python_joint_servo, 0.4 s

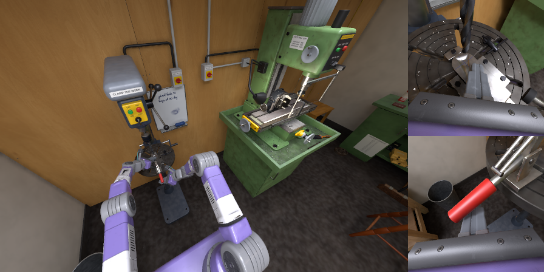R joints -1 70 -9 86 92 39 28, 581 8 947, 37 74 -56, 90 -44 0, 0. L joints -5 83 -18 39 67 38 83, 744 6 1010, 53 -62 -58, -76 -64 -1, 0. Torso joints 371. Camera 41 -39 1815, 64 -33 -69, -46 -89 0
right.servo_j([-0.009, 1.214, -0.153, 1.497, 1.600, 0.678, 0.495])
right.gripper.move(0.000)
left.servo_j([-0.083, 1.448, -0.312, 0.679, 1.177, 0.670, 1.456])
left.gripper.move(0.000)
torso.move(0.371)

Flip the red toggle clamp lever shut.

right.servo_j([-0.185, 1.028, -0.272, 1.604, 1.397, 0.648, 0.782])
right.gripper.move(0.001)
left.servo_j([-0.082, 1.473, -0.330, 0.653, 1.160, 0.678, 1.486])
torso.move(0.370)
